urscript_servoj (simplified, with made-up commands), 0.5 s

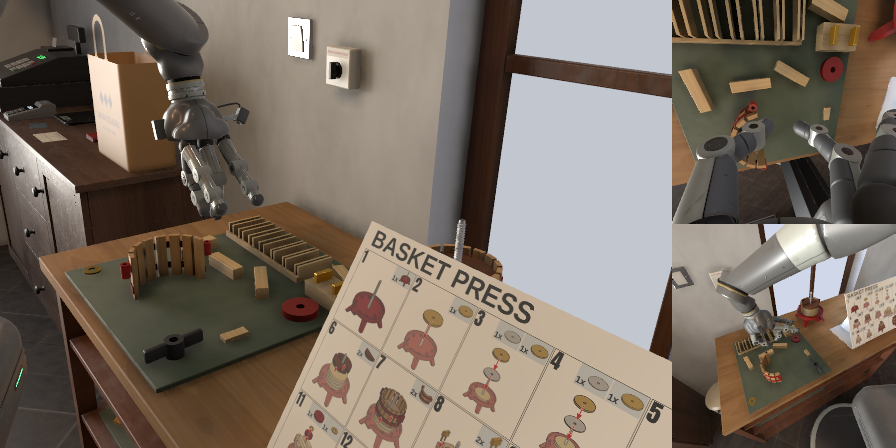R joints -55 31 7 86 -42 85 114, 396 459 960, 13 -22 -97, 31 -92 25, 25, tips 0 -25 176, 30 124 157, 0 23 178, -30 124 157. Torso joints 670. Base. Camera 345 -508 1316, 25 89 -38, 97 -26 3
servoj([-0.9582, 0.5348, 0.1268, 1.5076, -0.7338, 1.4837, 1.9962])
rq_move(213)
set_thumb([0.000, -0.025, 0.176])
set_index([0.030, 0.124, 0.157])
set_middle([0.000, 0.023, 0.178])
set_ring([-0.030, 0.124, 0.157])
set_torso([0.670])
set_base([0.000, 0.000, 0.0000])

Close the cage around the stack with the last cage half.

servoj([-1.0861, 0.5801, 0.1799, 1.4911, -0.7347, 1.5160, 2.0421])
set_index([0.030, 0.125, 0.157])
set_ring([-0.030, 0.125, 0.158])
set_base([0.000, 0.000, -0.0005])
